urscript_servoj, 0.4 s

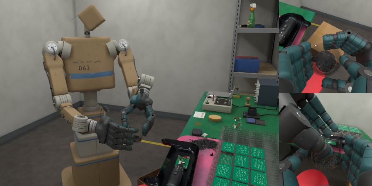R joints 29 -2 66 77 -49 4, 684 61 118, 53 84 -15, 85 -52 9, 101, tips 0 -65 181, 43 62 183, 14 62 183, -14 62 183, -43 62 183. L joints 32 7 92 -150 80 -102, 684 85 157, 55 -46 -70, -51 -85 16, 76, tips 0 52 180, 43 -49 183, 14 -50 184, -14 -49 183, -43 -49 183. Torso joints 492. Camera 1689 -312 623, -89 37 -26, 39 92 0
servoj([0.4983, -0.0395, 1.1541, 1.3377, -0.8635, 0.0759]) # right
rq_move(91) # right
set_thumb([0.000, -0.065, 0.181]) # right
set_index([0.043, 0.062, 0.183]) # right
set_middle([0.014, 0.062, 0.183]) # right
set_ring([-0.014, 0.062, 0.183]) # right
set_little([-0.043, 0.062, 0.183]) # right
servoj([0.5667, 0.1135, 1.6128, -2.6145, 1.4005, -1.7751]) # left
rq_move(131) # left
set_thumb([0.000, 0.052, 0.180]) # left
set_index([0.043, -0.049, 0.183]) # left
set_middle([0.014, -0.050, 0.184]) # left
set_ring([-0.014, -0.049, 0.183]) # left
set_little([-0.043, -0.049, 0.183]) # left
set_torso([0.492])

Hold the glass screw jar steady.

servoj([0.5007, -0.0389, 1.1552, 1.3263, -0.8658, 0.0864]) # right
rq_move(132) # right
set_thumb([0.000, -0.052, 0.181]) # right
set_index([0.043, 0.047, 0.183]) # right
set_middle([0.014, 0.047, 0.183]) # right
set_ring([-0.014, 0.047, 0.183]) # right
set_little([-0.043, 0.047, 0.183]) # right
servoj([0.5668, 0.1146, 1.6148, -2.6126, 1.4012, -1.7742]) # left
rq_move(155) # left
set_thumb([0.000, 0.022, 0.174]) # left
set_index([0.043, -0.034, 0.181]) # left
set_middle([0.014, -0.033, 0.181]) # left
set_ring([-0.014, -0.033, 0.181]) # left
set_little([-0.043, -0.034, 0.181]) # left
